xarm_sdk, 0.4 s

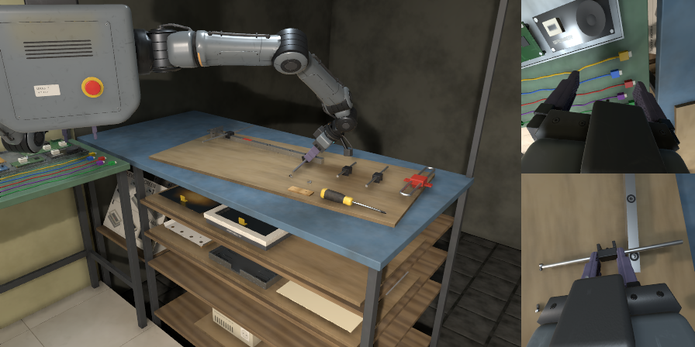R 131 -761 56, 58 28 -76, 57 -81 14, 31. L 569 13 91, 0 0 -100, 0 -100 0, 94. Base. Camera -1134 -53 568, 86 -35 -38, -37 -93 0
right.set_servo_cartesian([130.6, -760.5, 55.6, 169.7, -39.3, 41.5])
right.set_gripper_position(278)
left.set_servo_cartesian([568.5, 12.8, 91.5, -180.0, 0.0, 0.0])
left.set_gripper_position(850)
base.move(0.0, 0.0, 0.0)

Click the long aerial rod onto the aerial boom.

right.set_servo_cartesian([131.4, -714.6, 71.4, 173.9, -14.8, 38.3])
right.set_gripper_position(0)
left.set_servo_cartesian([568.5, 12.6, 91.5, -180.0, 0.0, 0.0])
base.move(0.0, -0.1, 0.0)
